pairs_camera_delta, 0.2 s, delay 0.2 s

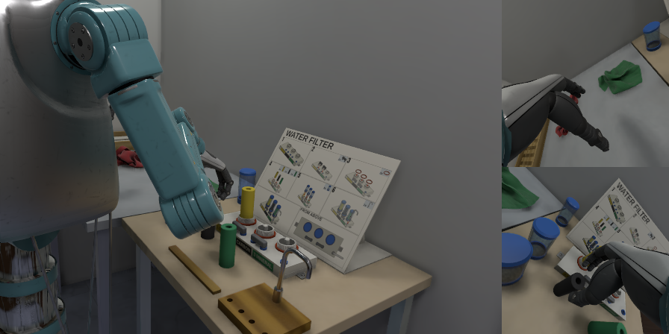R -111 76 1018, -7 96 28, 81 -11 58, 60, tips 15 9 124, 21 84 125, 4 84 125. L -411 -149 1251, -7 96 28, -55 19 -81, 96, tips 15 12 123, 21 -106 124, 4 -106 125. Base. Camera 480, 7 -96 -28

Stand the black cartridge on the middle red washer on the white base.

R: position x=-2 y=+32 z=+9 rotation rx=-0.1 ry=+0.0 rz=+0.0 grip=-15 thumb thumb_x=+0 thumb_y=+8 thumb_z=+0 index index_x=+0 index_y=-9 index_z=+0 middle middle_x=+0 middle_y=-8 middle_z=+0 | L: position x=+0 y=+0 z=+0 | base forward=+0 left=+0 turn_left=+0.0
